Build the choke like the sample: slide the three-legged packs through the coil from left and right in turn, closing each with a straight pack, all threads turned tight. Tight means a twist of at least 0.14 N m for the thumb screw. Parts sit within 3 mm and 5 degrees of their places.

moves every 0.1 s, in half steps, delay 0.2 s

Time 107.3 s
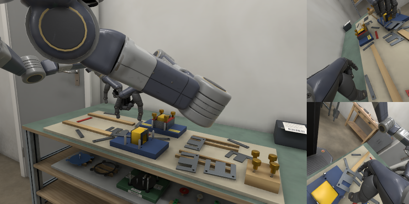C513 R478557430500600500402500521046t515505624i515588625m506544574r490540566l478539559e527523357 L449561503500600500403500523045t515494624i515412625m506457575r490460566l478461560e372520458

R533492480500522500500
R548488470502530499500
R563484462502542499500e507504424
R577482457500550500500e504502414
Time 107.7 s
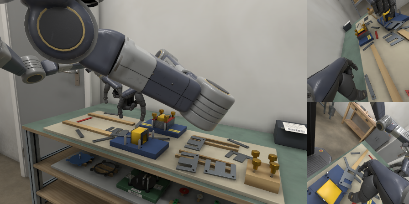C513 R482556428500600500405500530046t515505624i515588625m506544574r490540566l478539559e527524352 L449561503500600500403500523045t515494624i515412625m506457575r490460566l478461560e372520458

R582482454500552500500e497502413
R583482456500554500500e491502419
R581482457500554500500e486502423
R579482456500552500500e484500432
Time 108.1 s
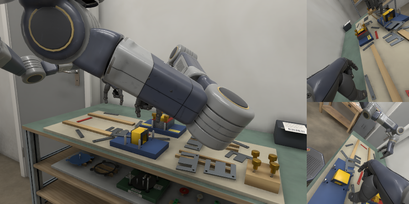C513 R498553419500600500421500562046t515505624i515588625m506544574r490540566l478539559e528525332 L449561503500600500403500523045t515494624i515412625m506457575r490460566l478461560e372520458

R568484462500544500500
R554488469499534498500
R534492479499524498500
R518494488500514500500
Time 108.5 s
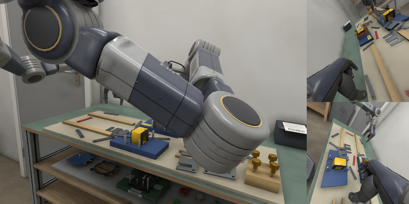C513 R516549409500600501451499587046t515505624i515588625m506544574r490540566l478539559e524525316 L449561503500600500403500523045t515494624i515412625m506457575r490460566l478461560e372520458

R508496494500506500500
hold
hold
hold
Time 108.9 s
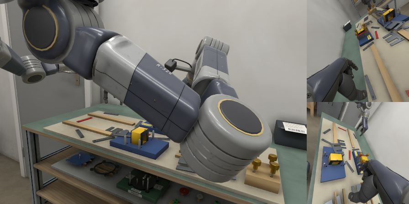C513 R522548406500600500463500593046t515505624i515588625m506544574r490540566l478539559e523526313 L449561503500600500403500523045t515494624i515412625m506457575r490460566l478461560e372520458

hold
hold
R496498500
R494498501
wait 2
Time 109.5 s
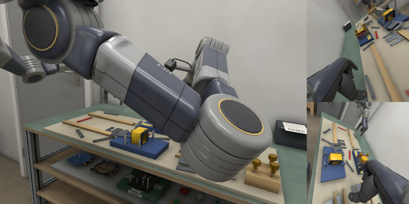C513 R521548406500600500463500593046t515505624i515588625m506544574r490540566l478539559e523525313 L449561503500600500403500523045t515494624i515412625m506457575r490460566l478461560e372520458

hold
R492500502500496500500
R481502508500488500500
R465506519500478500500
R449508527500468500500e516494539
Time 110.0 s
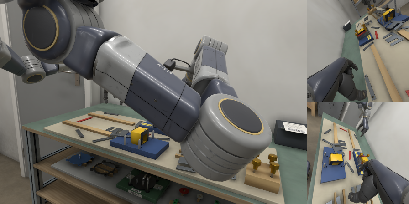C513 R520548407500600500460500592046t515505624i515588625m506544574r490540566l478539559e523526313 L449561503500600500403500523045t515494624i515412625m506457575r490460566l478461560e372520458

R432512534500458500500e520492555
R420514540500448500500e520496571 L497500499
R417516544500446500500e517496584
R414516543500446500500e511496589
